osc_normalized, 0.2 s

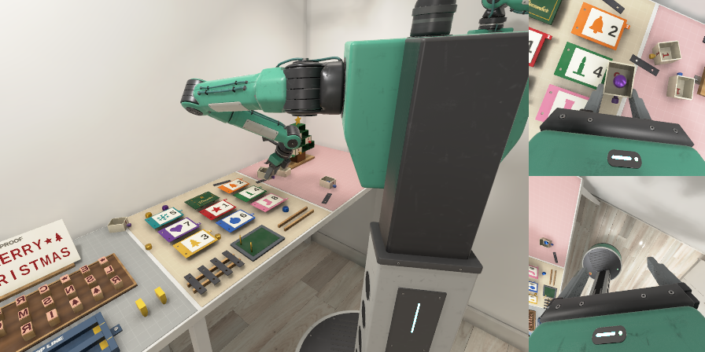R 492 -303 1245, 0 0 -100, 0 -100 0, 110. L 437 421 854, 19 46 -86, 92 -40 -1, 47. Base. Camera -631 201 1366, 88 20 -43, 20 -98 -6

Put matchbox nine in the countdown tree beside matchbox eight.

[0.001, -0.002, -0.001, 0.000, 0.000, 0.000, -1.00, 0.247, -0.180, -0.001, 0.000, 0.001, -0.042, 0.21, 0.000, 0.000, 0.000]
